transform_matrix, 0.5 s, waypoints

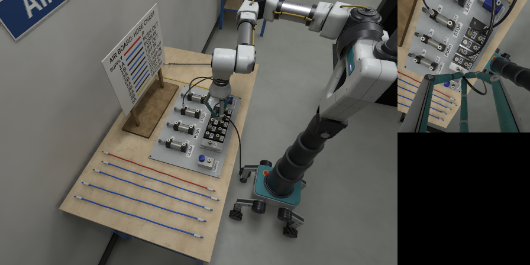R 443 86 1064, 0 0 -100, -100 3 0, 6, tips 0 -10 199, 7 5 199, -8 6 199. Base. Camera 331 692 1841, 17 -53 -83, -95 -30 -1
matrix: -0.033 -0.999 0.002 0.443 -0.999 0.033 0.002 0.086 -0.002 -0.002 -1.000 1.064; gripper: 0.006; thumb: 0.000 -0.010 0.199; index: 0.007 0.005 0.199; middle: -0.008 0.006 0.199
base: 0.000 0.000 0.000

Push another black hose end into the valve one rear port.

matrix: -0.033 -0.999 0.000 0.459 -0.999 0.033 0.001 0.084 -0.001 0.000 -1.000 0.987; gripper: 0.000; thumb: 0.000 -0.004 0.197; index: 0.000 0.000 0.196; middle: 0.000 0.000 0.196
